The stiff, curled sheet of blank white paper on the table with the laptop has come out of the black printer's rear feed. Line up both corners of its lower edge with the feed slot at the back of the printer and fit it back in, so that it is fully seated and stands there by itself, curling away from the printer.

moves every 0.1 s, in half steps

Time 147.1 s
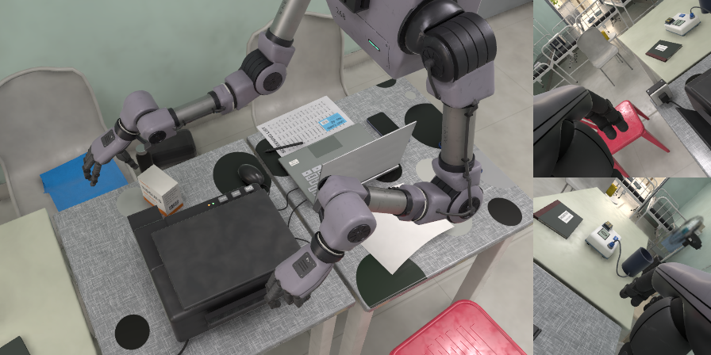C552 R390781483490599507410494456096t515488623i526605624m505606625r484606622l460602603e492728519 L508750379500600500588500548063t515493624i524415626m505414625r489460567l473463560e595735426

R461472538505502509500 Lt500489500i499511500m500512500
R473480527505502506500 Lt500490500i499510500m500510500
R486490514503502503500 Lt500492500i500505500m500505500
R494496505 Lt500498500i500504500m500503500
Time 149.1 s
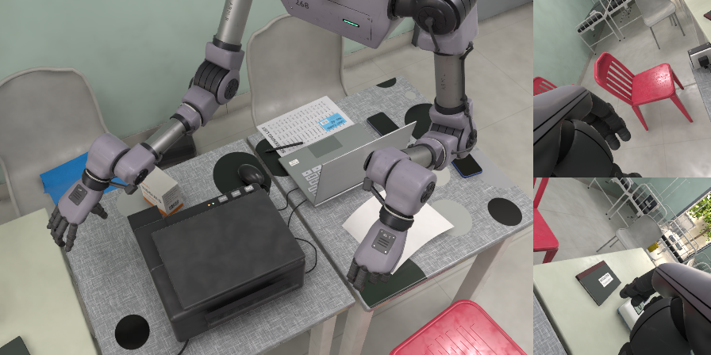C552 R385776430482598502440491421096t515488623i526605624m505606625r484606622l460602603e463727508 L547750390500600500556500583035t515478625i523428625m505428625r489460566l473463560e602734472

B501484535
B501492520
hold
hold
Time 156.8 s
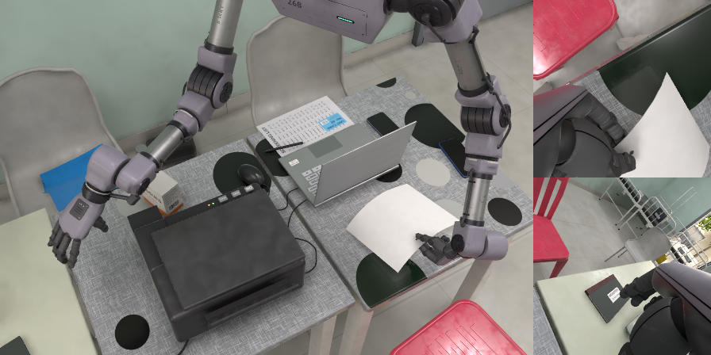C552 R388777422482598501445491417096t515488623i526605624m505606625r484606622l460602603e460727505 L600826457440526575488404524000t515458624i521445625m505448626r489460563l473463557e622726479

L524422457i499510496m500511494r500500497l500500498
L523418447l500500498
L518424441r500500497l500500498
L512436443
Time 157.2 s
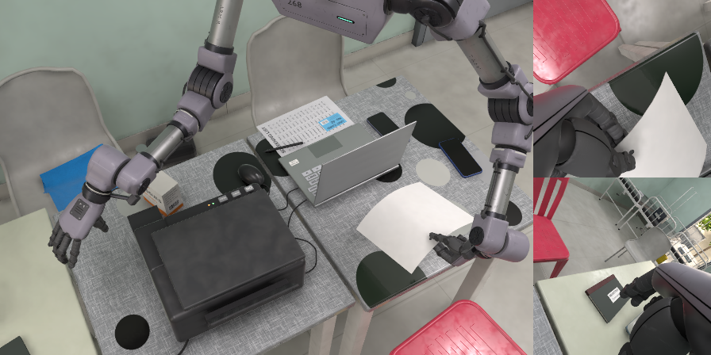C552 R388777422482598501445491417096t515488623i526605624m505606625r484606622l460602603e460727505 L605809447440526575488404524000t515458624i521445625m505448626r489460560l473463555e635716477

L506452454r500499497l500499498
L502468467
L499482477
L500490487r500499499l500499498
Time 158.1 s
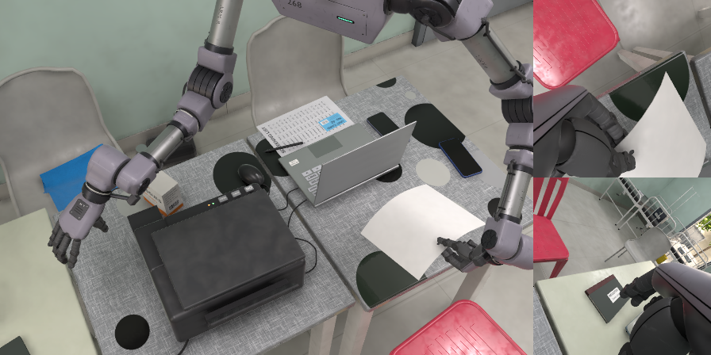C552 R388777422482598501445491417096t515488623i526605624m505606625r484606622l460602603e460727505 L606801438439526575488403523000t515458624i521445625m505448626r488458556l472461551e639711471

hold
Ll500502501
Ll500502501
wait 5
L501494492497498497500
L502488483493494495500
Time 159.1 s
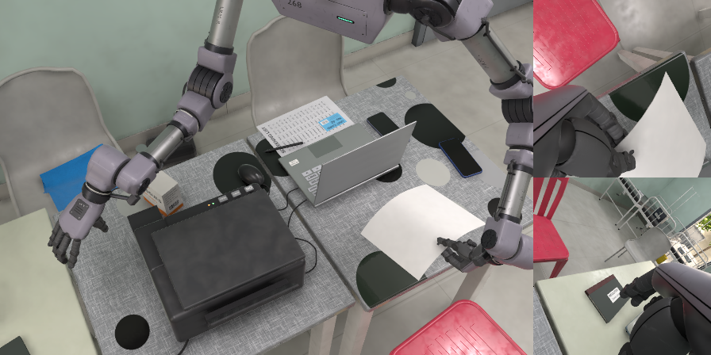C552 R388777422482598501445491417096t515488623i526605624m505606625r484606622l460602603e460727505 L606801438439526575488404524000t515458624i521445625m505448626r488457556l473464554e639711471

L503480472490490490500
L502474465487486487500
L495464453482482484500
L487460443479478481500
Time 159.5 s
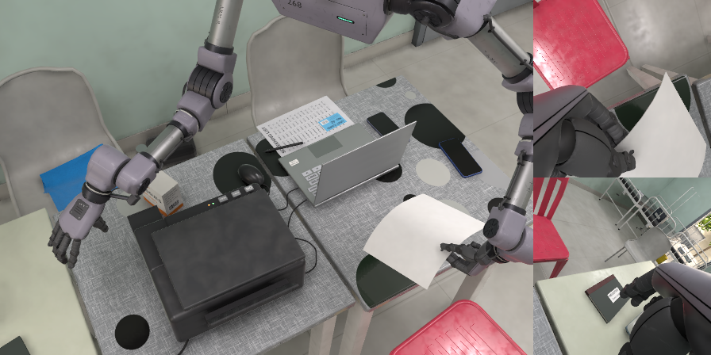C552 R388777422482598501445491417096t515488623i526605624m505606625r484606622l460602603e460727505 L606797432436536568479407530000t515458624i521445625m505448626r488457556l473464554e646703470

L477456438478474482500
L468456436476472486500
L459454438475470492500
L452452439476470496500
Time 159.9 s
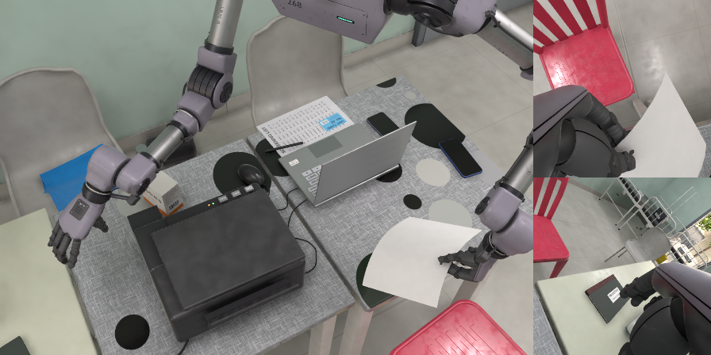C552 R388777422482598501445491417096t515488623i526605624m505606625r484606622l460602603e460727505 L599787416430556544460418540000t515458624i521445625m505448626r488457556l473464554e653692467

L444452442476470502500
L440452443474472506500
L438452447473472512500
L439452452474472516500
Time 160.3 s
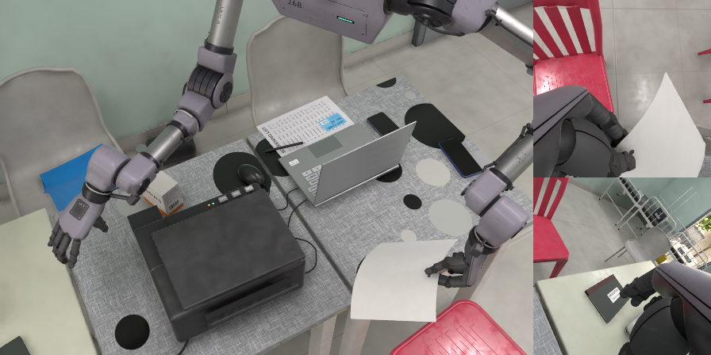C552 R388777422482598501445491417096t515488623i526605624m505606625r484606622l460602603e460727505 L587777403422559519454424546000t515458624i521445625m505448626r488457556l473464554e654689466

L443454456477474519500
L442454458477476522500
L445460462477476522500
L448466465477474522500
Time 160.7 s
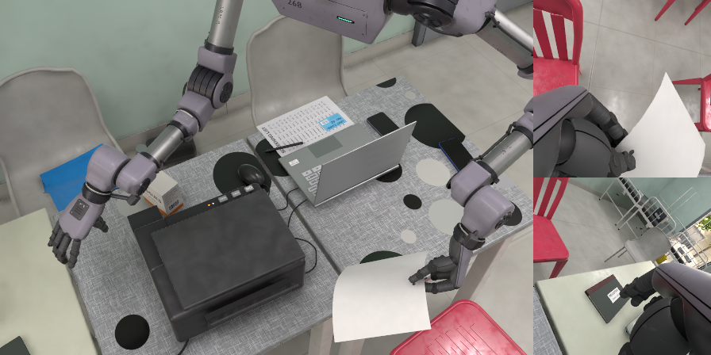C552 R388777422482598501445491417096t515488623i526605624m505606625r484606622l460602603e460727505 L575767393413549495456426551000t515458624i521445625m505448626r488457556l473464554e651696472

L446472469479474522500
L445476471481474524500
L437482474481474524500
L432490478482472522500
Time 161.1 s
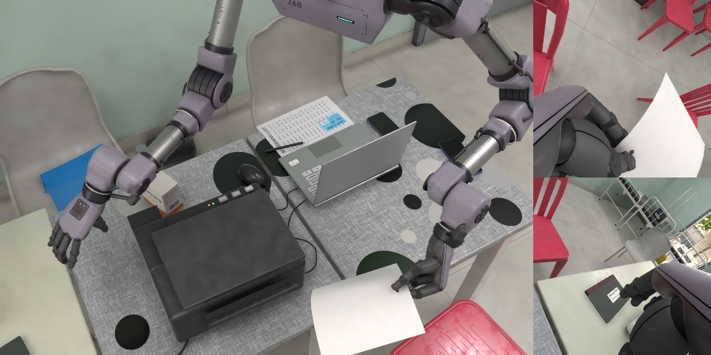C552 R388777422482598501445491417096t515488623i526605624m505606625r484606622l460602603e460727505 L563761386409532472458426553000t515458624i521445625m505448626r488457556l473464554e637714483

L416498484488472523500
L403506489491474523500
L392510498494480521500
L389512507498484517500
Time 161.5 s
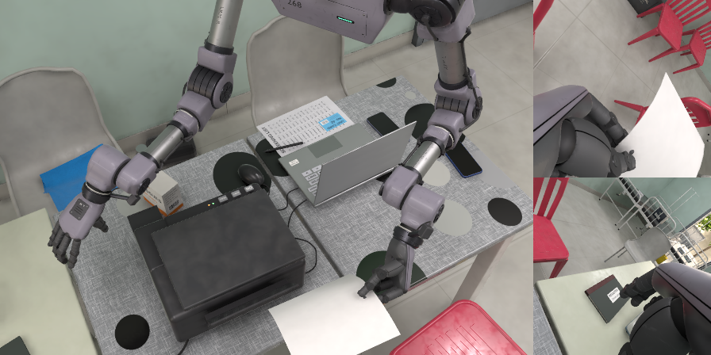C552 R388776422482598501445491417096t515488623i526605624m505606625r484606622l460602603e460727505 L546761383412516456460424552000t515458624i521445625m505448626r488457556l473464554e605733494

L387514513501490514500
L394516520502494512500
L413520523502496509500
L432522525502498506500
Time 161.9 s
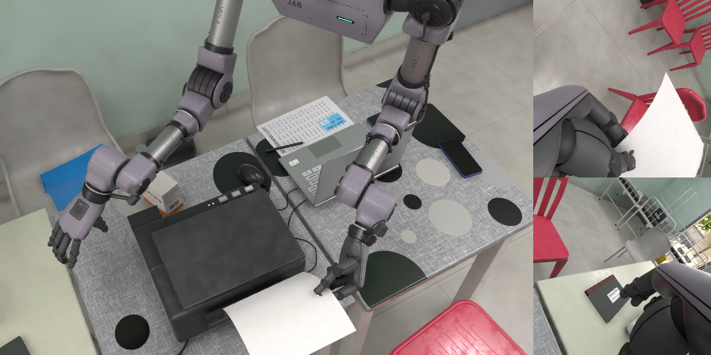C552 R388776422482598501445491417096t515488623i526605624m505606625r484606622l460602603e460727505 L522764386414508450464420549000t515458624i521445625m505448626r488457556l473464554e577736501

L458522522501500504500
L480518517
L493512511
hold
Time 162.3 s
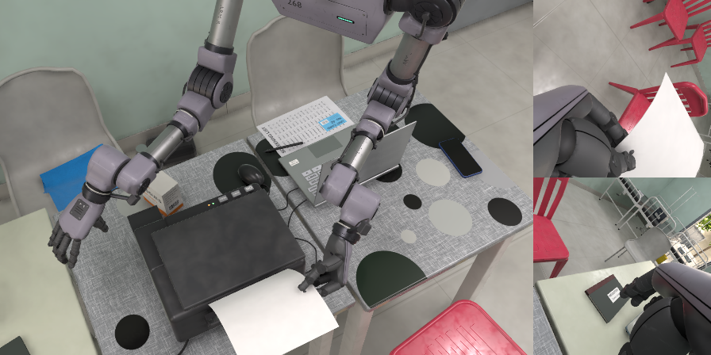C552 R388777422482598501445491417096t515488623i526605624m505606625r484606622l460602603e460727505 L516768390414506450466419548000t515458624i521445625m505448626r488457556l473464554e570735504

hold
hold
hold
L498508501
L498518504
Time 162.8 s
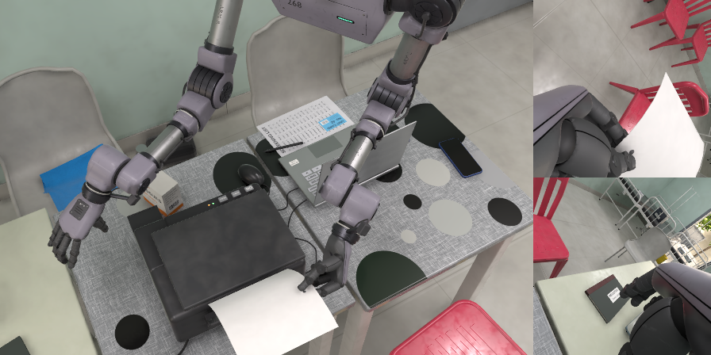C552 R388777422482598501445491417096t515488623i526605624m505606625r484606622l460602603e460727505 L515769390414506450466419548000t515458624i521445625m505448626r488457556l473464554e570735504

L497532505498500501500
L498542507
L498544504498498501500
L500544503
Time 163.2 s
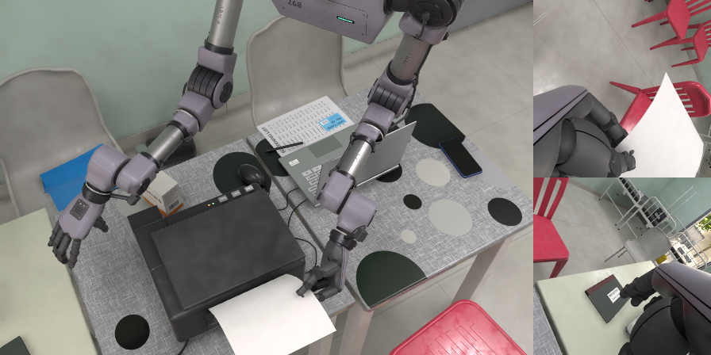C552 R388777422482598501445491417096t515488623i526605624m505606625r484606622l460602603e460727505 L515778391414505449466419549000t515458624i521445625m505448626r488457556l473464554e571735504

L500536500
L500530500
L500522500
L500516500
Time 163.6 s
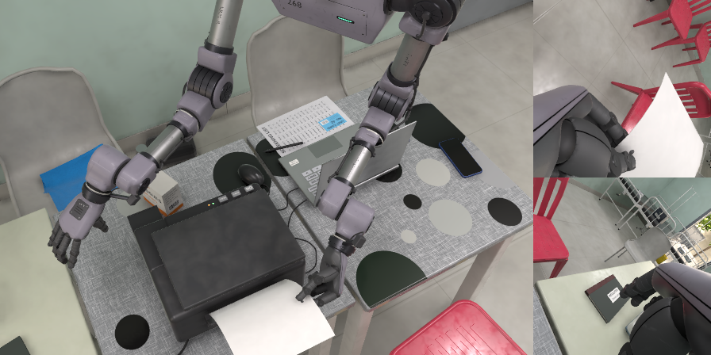C552 R388777422482598501445491417096t515488623i526605624m505606625r484606622l460602603e460727505 L515783391414505449466419549000t515458624i521445625m505448626r488457556l473464554e571736502

L500510500
L500506500
L500504500
hold
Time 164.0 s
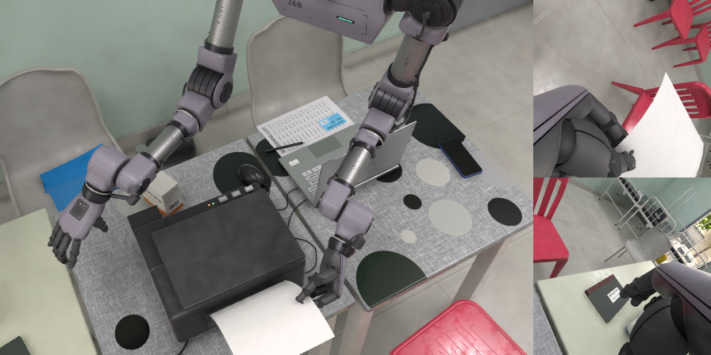C552 R388777422482598501445491417096t515488623i526605624m505606625r484606622l460602603e460727505 L515785391414505449466419549000t515458624i521445625m505448626r488457556l473464554e571736501

hold
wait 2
L501500502498502501500
hold
hold
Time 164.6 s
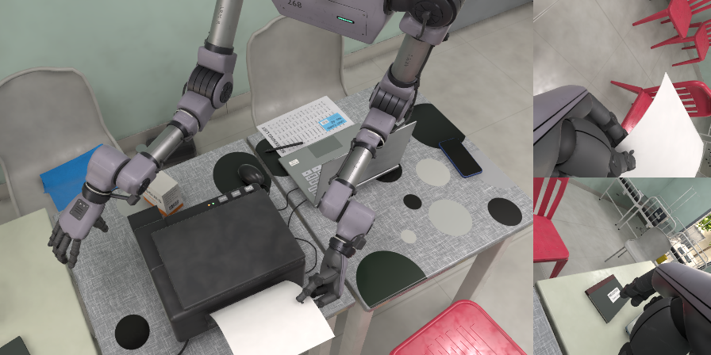C552 R388777422482598501445491417096t515488623i526605624m505606625r484606622l460602603e460727505 L515785391414504450467420550000t515458624i521445625m505448626r488457556l473464554e571736501

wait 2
B500502498
B501503496
hold
B501498502
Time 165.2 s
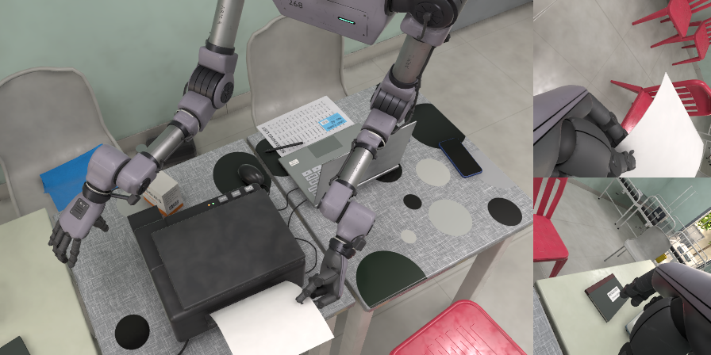C552 R388777422482598501445491417096t515488623i526605624m505606625r484606622l460602603e461727505 L515785391413504450467420550000t515458624i521445625m505448626r488457556l473464554e572736500

B500495505
B500496505
hold
hold
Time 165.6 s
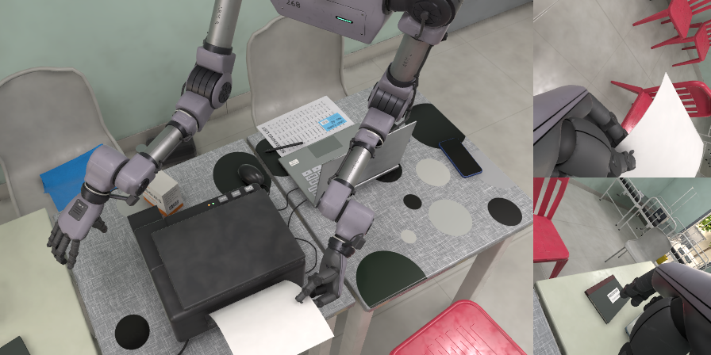C552 R388777422482598501446491417096t515488623i526605624m505606625r484606622l460602603e460727504 L515785391414504449467420549000t515458624i521445625m505448626r488457556l473464554e571736501

hold
hold
R500502500 L500502500
R500508500e500508500 L500508500e500508500
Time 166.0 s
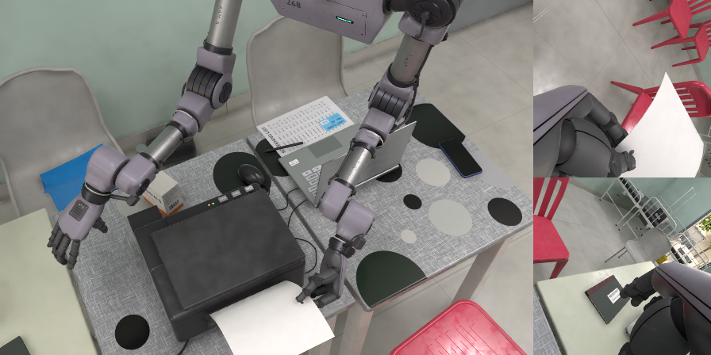C552 R388777422482598501446491417096t515488623i526605624m505606625r484606622l460602603e460727504 L515785391414504449467420549000t515458624i521445625m505448626r488457556l473464554e571736501

R500514500e500514500 L500514500e500514500
R500512500e500514500 L500512500e500514500
R500504500
hold
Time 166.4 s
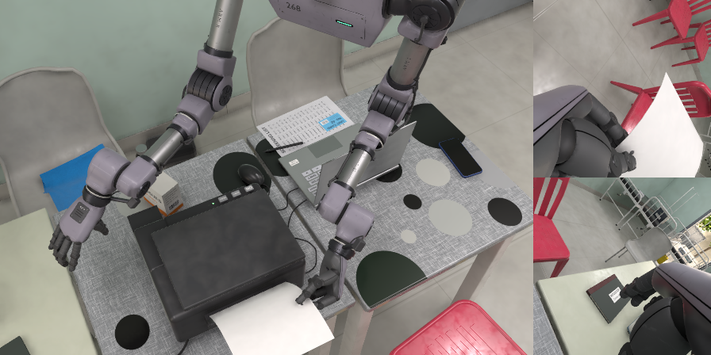C552 R388779421482598501446491417096t515488623i526605624m505606625r484606622l460602603e460729504 L515786391414504449467420550000t516458624i521446625m505449625r488457556l473464554e571738501

hold
Lt501489496i500505498m500505497
Lt500499500i500501500m500501500
Lt500501500i500499500m500499500
Li500499500
Lt500500499i500499500m500499500
Li500498500m500498500
Lt499504499i500495500m500495500
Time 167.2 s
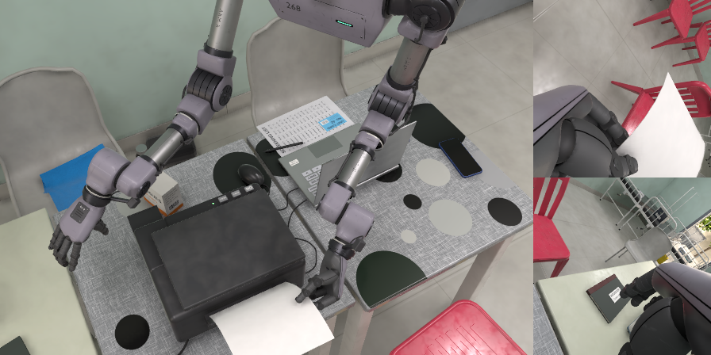C552 R388779422482598501446491417096t515488623i526605624m505606625r484606622l460602603e460729504 L515787391414504449467420549002t516462625i521444625m505447626r488457556l473464554e571738501

Lt499509499i501491500m500490500r500502505l500500503
Lt498513499i501489500m500488500r500501505l500499504
Lt499511500i501490500m500489500r500501505
Lt500506501r500501506l500499503
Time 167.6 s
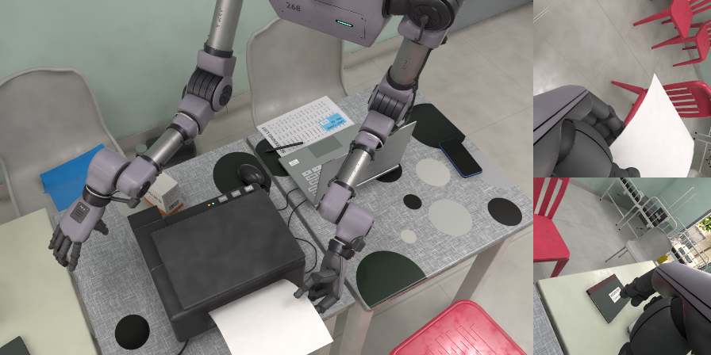C552 R388779422482598501446491417096t515488623i526605624m505606625r484606622l460602603e460729504 L515787391414504449467420549026t515474624i522432625m505434625r488459561l473463558e571738501

hold
Li500500501r500501504
Lt500499500i500501501
Li500502500
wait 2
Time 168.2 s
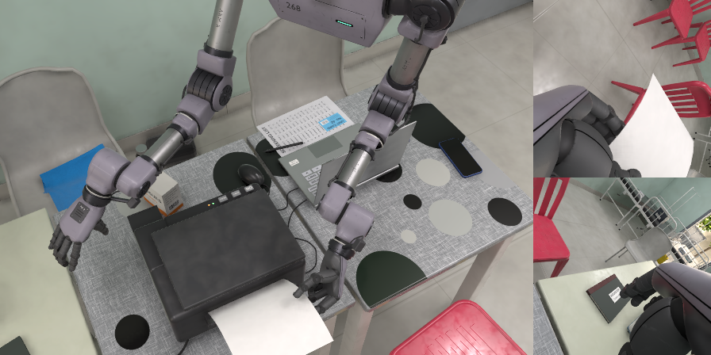C552 R388779422482598501446491417096t515488623i526605624m505606625r484606622l460602603e460729504 L515787391414504449467420549027t515474625i522432625m505432625r489460566l473463559e571738501

L498502501508500501500
L497504503517498504500
L497504503521498506500
L497506503519500505500
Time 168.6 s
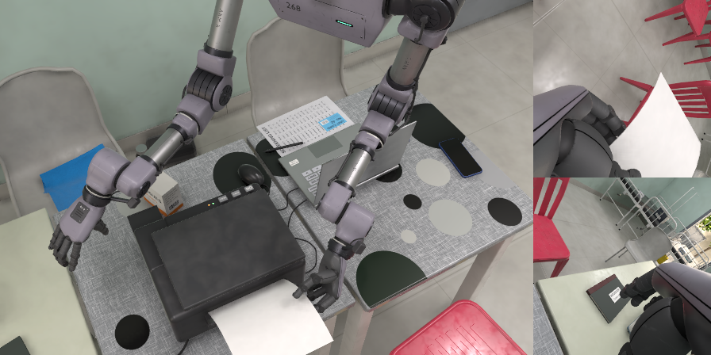C552 R388779422482598501446491417096t515488623i526605624m505606625r484606622l460602603e460729504 L515788391414506449468415543027t515474625i522432625m505432625r489460566l473463559e571738501

L497506503519500505500
L497504503519498505500
L498502501
L500500500504500502500
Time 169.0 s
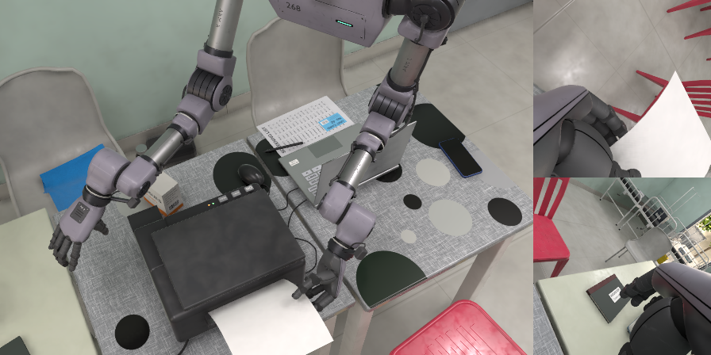C552 R388779422482598501446491417096t515488623i526605624m505606625r484606622l460602603e460729504 L514789392414510449471409530027t515474625i522432625m505432625r489460566l473463559e571739499

hold
hold
Lt500497500i500501500m500502500
Lt500494500i500504500m500505500
Lm500505500
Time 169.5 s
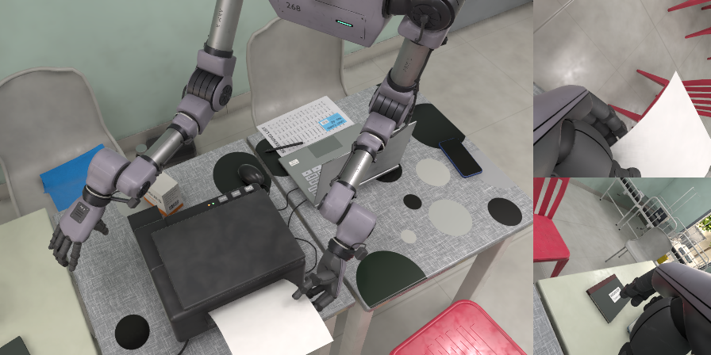C552 R388779422482598501446491417096t515488623i526605624m505606625r484606622l460602603e460729504 L514789392414510450471409530025t515473625i522433625m505433625r489460566l473463559e571739499

Lt500495500i500504500m500505500
Lt500495500i500504500m500505500
Lt500495500i500504500m500505500
Lt500495500i500504500m500505500
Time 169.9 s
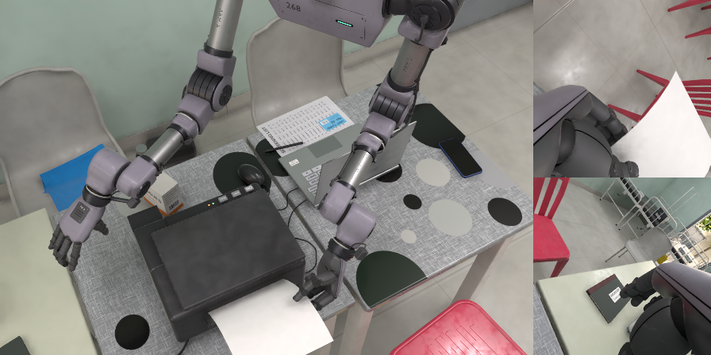C552 R388779422482598501446491417096t515488623i526605624m505606625r484606622l460602603e460729504 L514789392414510450471409530013t515467625i522438625m505440626r489460566l473463559e571739499

Lt500495500i500504500m500506500
Lt500495500i500504500m500506500
Lt500495500i500505500m500506500
Lt500495500i500505500
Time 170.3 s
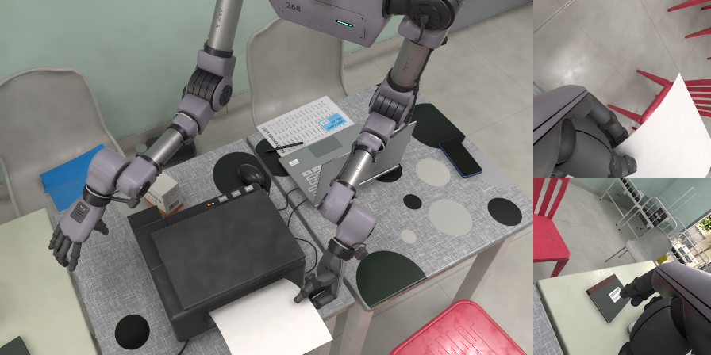C552 R388779422482598501446491417096t515488623i526605624m505606625r484606622l460602603e460729504 L514789392414510450471409530001t515461625i521443625m505446626r489460566l473463559e571739499

L500496497t500498499i500505500m500501499
L501492494t500497499i500501500m500503499
L502488493t501489496i500503498m500507496r500500499l500500499
L505486493t502481493i500507497m500510495r500500497l500500498
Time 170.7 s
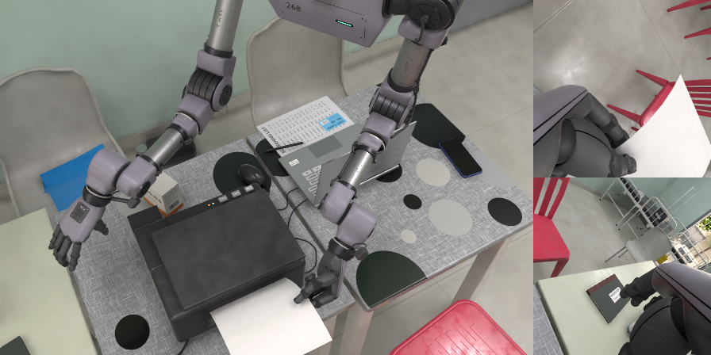C552 R388779422482598501446491417096t515488623i526605624m505606625r484606622l460602603e460729504 L514787391414510450471409530000t515460625i521446625m505447626r489460566l473463559e572739499

L505488493t503476490i499509496m500512494l500500497
L503490495r500500497
Li499510496r500500497l500500498
Ll500500498
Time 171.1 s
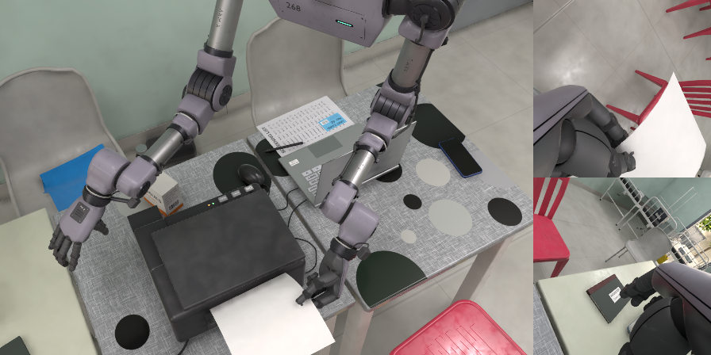C552 R388779422482598501446491417096t515488623i526605624m505606625r484606622l460602603e460729504 L515785390414510450471409530000t515458624i521446625m505448626r489460562l473463556e572739499

Lr500500497l500500498
hold
Lt503479491r500499498l500501500
Ll500501500
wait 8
L500500500497500500500
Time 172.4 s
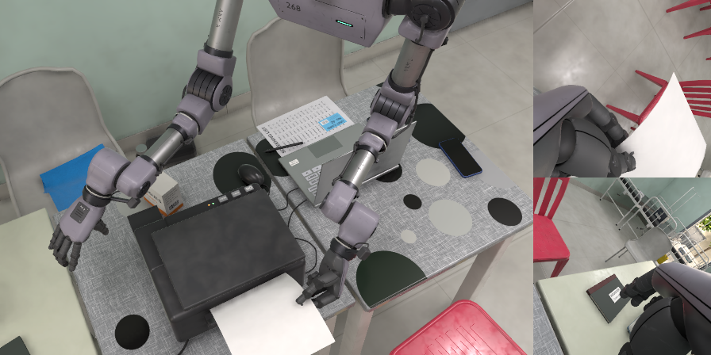C552 R388779422482598501446491417096t515488623i526605624m505606625r484606622l460602603e460729504 L515785390414510450471409530000t515458624i521446625m505448626r488459558l473464554e572739499

L498500501492500499500
L498500504489500499500
L498500504489500499500
L500500503490500500500
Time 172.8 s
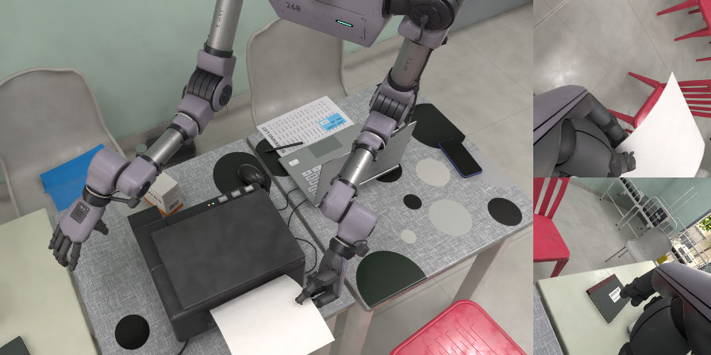C552 R388779422482598501446491417096t515488623i526605624m505606625r484606622l460602603e460729504 L515785391414508449471412536000t515458624i521446625m505448626r488459558l473464554e572738500

L500500503488500502500
L500500503488502502500
L500500503490502500500
hold
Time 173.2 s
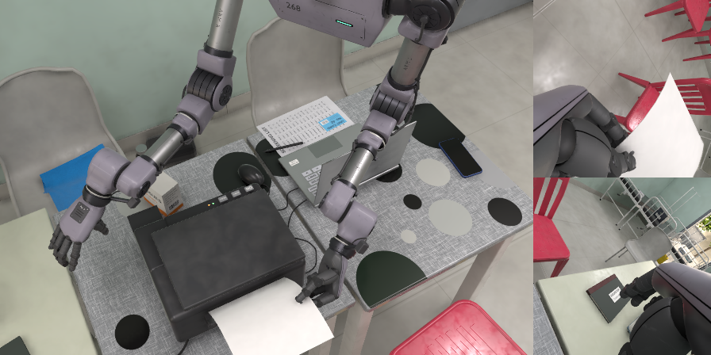C552 R388779422482598501446491417096t515488623i526605624m505606625r484606622l460602603e460729504 L515785391414503449472414543000t516458624i521446625m505448626r488459558l473464554e572738501

L500502500497500500500
L500500500
hold
hold
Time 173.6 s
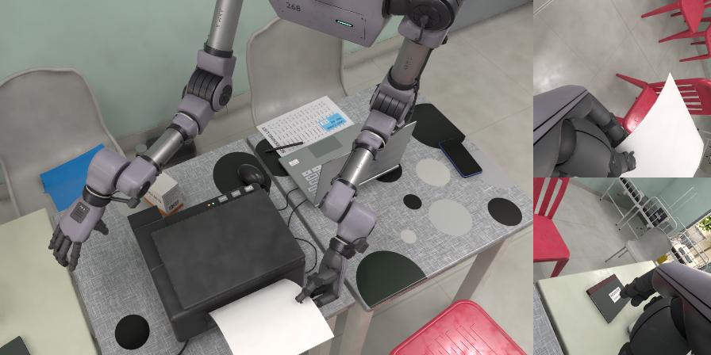C552 R388779422482598501446491417096t515488623i526605624m505606625r484606622l460602603e460729504 L515785391414502449472415544000t516458624i521446625m505448626r488459558l473464554e572738501

L500498500497500500500
L500498497494500499500
L500498497496500498500
hold
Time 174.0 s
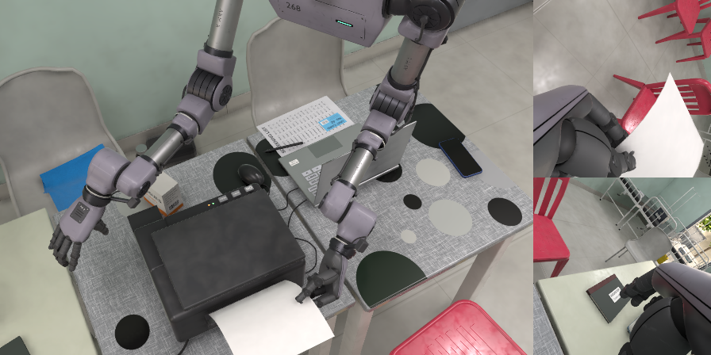C552 R388779422482598501446491417096t515488623i526605624m505606625r484606622l460602603e460729504 L515785391414502449471416547000t516458624i521446625m505448626r488459558l473464554e572738501

hold
hold
R500502500 L500504500
R500510500e500510500 L500510500e500510500
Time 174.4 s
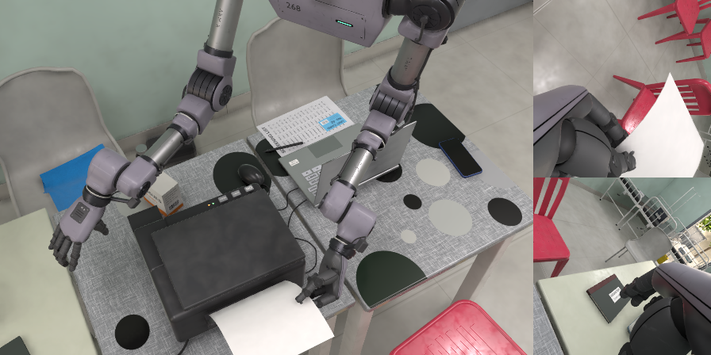C552 R388779422482598501446491417096t515488623i526605624m505606625r484606622l460602603e460729504 L515785391414502449471416547000t516458624i521446625m505448626r488459558l473464554e572738501

R500514500e500516500 L500514500e501516502
R500512500e500514500 L501510502e501514502
L501506502500500500500
hold
hold
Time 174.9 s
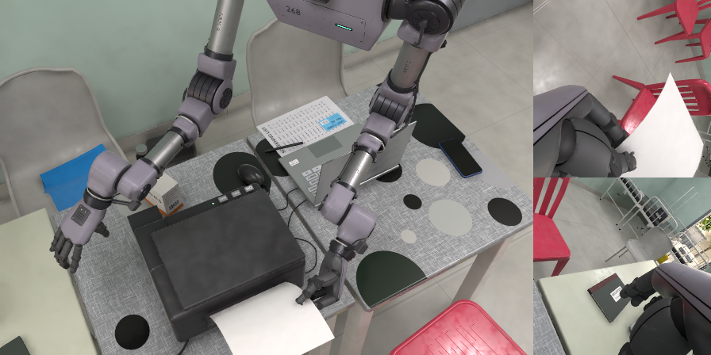C552 R388781421482598501446491417096t515488623i526605624m505606625r484606622l460602603e460731504 L515787391414501449471417547000t516459625i521446625m505449626r488459558l473464554e572741501

Lt502481492i499509497m500509495
Lt501491497i500504499m500504498
Lt500500499i500499500m500499500
Lt500501500
Li500499500m500499500
L498502501i500499500m500499500
Lt499500500i500498500m500498500
Lt499504499i501494500m500493500r500500501l500500501
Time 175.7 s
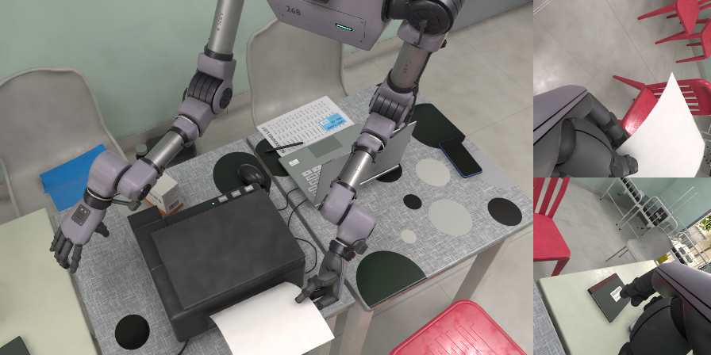C552 R388781421482598501446491417096t515488623i526605624m505606625r484606622l460602603e460731504 L515787391414502449471417547001t516462625i521445625m505447626r488459558l473464554e572741501

Lt499509499i501491500m500490500r500501504l500500503
Lt499513498i501488500m500488499r500501506l500499504
Lt499510500i501490500m500490500
Lm500494500r500500504l500499502
